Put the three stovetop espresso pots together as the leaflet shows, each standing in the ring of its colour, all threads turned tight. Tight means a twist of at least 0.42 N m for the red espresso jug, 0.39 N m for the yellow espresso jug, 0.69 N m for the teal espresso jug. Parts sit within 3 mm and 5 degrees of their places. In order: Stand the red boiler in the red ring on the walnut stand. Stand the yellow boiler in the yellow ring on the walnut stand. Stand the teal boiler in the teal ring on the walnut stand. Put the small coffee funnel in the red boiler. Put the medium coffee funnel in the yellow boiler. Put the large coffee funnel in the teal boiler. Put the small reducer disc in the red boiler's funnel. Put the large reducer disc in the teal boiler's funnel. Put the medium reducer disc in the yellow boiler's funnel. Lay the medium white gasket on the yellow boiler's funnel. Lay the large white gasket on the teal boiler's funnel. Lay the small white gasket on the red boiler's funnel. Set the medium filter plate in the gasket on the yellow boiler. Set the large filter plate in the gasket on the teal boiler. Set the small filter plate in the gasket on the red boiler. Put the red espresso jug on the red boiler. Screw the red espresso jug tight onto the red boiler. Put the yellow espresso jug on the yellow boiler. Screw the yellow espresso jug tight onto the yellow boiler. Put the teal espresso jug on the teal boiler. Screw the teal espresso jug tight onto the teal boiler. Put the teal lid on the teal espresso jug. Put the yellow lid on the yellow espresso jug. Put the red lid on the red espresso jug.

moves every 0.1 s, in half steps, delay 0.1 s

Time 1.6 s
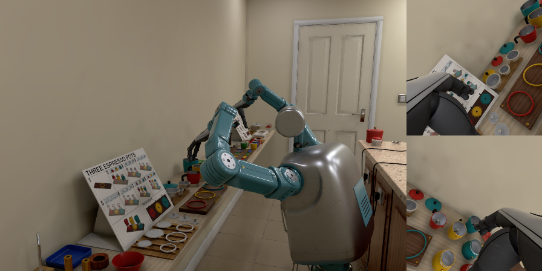C509 R544552672500600500417500556096t515488623i521606624m504606625e620540689 L502574572500600500583500444096t515512623i521394624m504394625e513563495

hold
R502496499 L502496499
R504484499e488502502 L502484499e494498507
R503470497501500502500e482496502 L504470499501500502500e491490512
R503458497e484484497 L503460497e495478510
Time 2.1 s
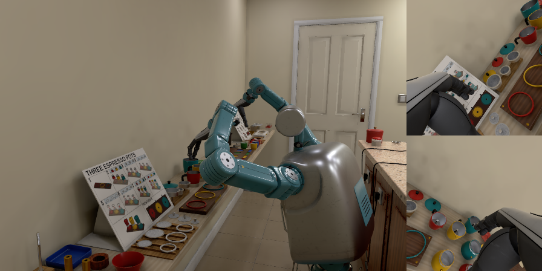C509 R544550672500600500417500556096t515488623i521606624m504606625e619540690 L503572572500600500583500444096t515512623i521394624m504394625e513562496

R504450499e484476491 L503452497e498470511
R502450499e487472488 L502450499e498468513
R498456501e491472488 L498456501e500468511
R500460500e494470489 L500458500e502468506
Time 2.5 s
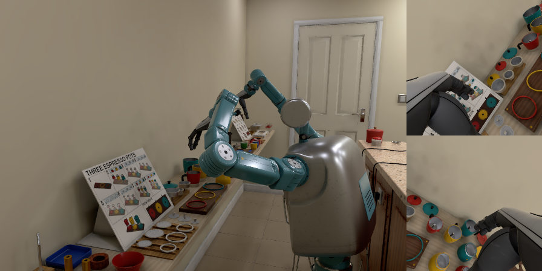C509 R545539672499600500417499556096t515488623i521606624m504606625e616535688 L503561571499600500583501444096t515512623i521394624m504394625e512556499

R499460498e497468491 L500460500e505466502
R500456500e498466488 L500456500e506464504
R500458500e498468488 L501458502e506466504
R500464500e498472490 L501464502e505470502
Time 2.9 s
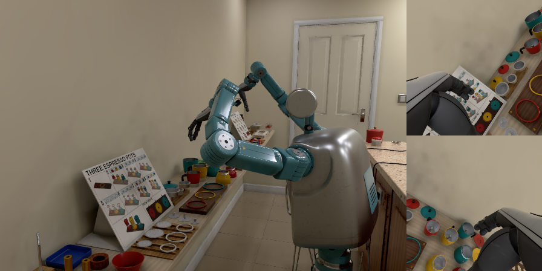C509 R545530672499600500417499556096t515488623i521606624m504606625e615528685 L503552571499600500583501444096t515512623i521394624m504394625e513549500

R498468501e497474492 L498468501e505472502
R498460501e496470489 L498460501e504468505
R498458501e496468489 L500458500e504466505
R498458501e495468487 L500458500e505466507
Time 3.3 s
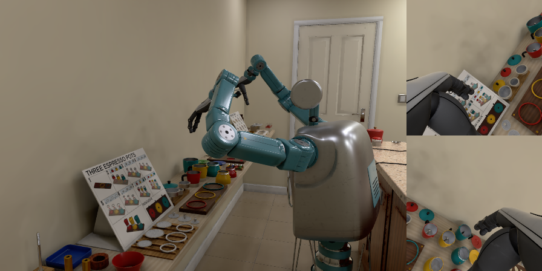C509 R545521672499600500417499556096t515488623i521606624m504606625e615522683 L503543571499600500583501444096t515512623i521394624m504394625e514542501

R499462503e495470487 L498462501e503468508
R498468501e493476488 L497468503e499476509
R496474501e490484491 L496472501e500482511
R497482503500500500500e490488495 L496482501499500498500e500486506
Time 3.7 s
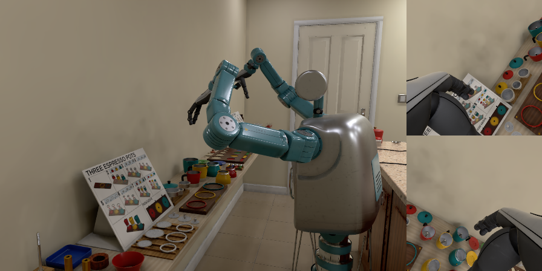C509 R544514672499600500417500556096t515488623i521606624m504606625e613516680 L503536572499600500583501444096t515512623i521394624m504394625e515535503

Re491500499 Le502496506
R498500501
R496502501
hold
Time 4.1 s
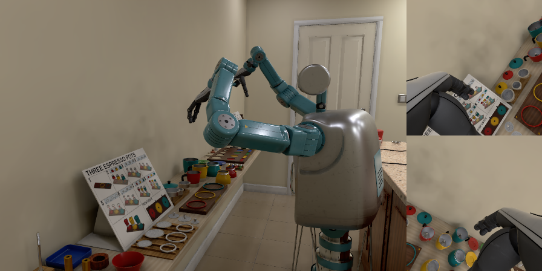C509 R544513673500600500417500556096t515488623i521606624m504606625e612515680 L502535572500600500583500444096t515512623i521394624m504394625e515534504

hold
B501500501
B509500510
B523499525
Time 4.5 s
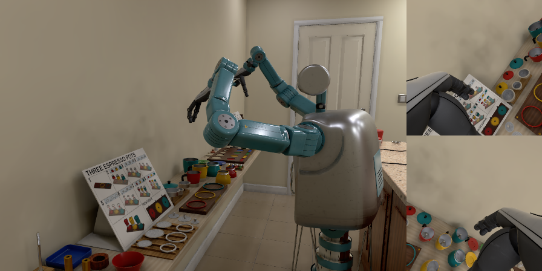C509 R543512672500600500417500556096t515488623i521606624m504606625e611515680 L502534571500600500583500444096t515512623i521394624m504394625e515534504

R494502502499500498500 B537499541
B548499552
B553499557
B552500557
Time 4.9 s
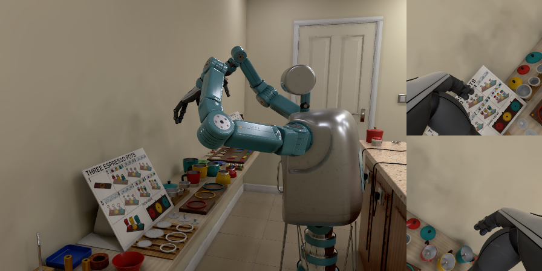C509 R515512669500600500410500544096t515488623i521606624m504606625e586515685 L488534563500600500590500456096t515512623i521394624m504394625e510534499

B545500550
B533499538
B518499521
hold
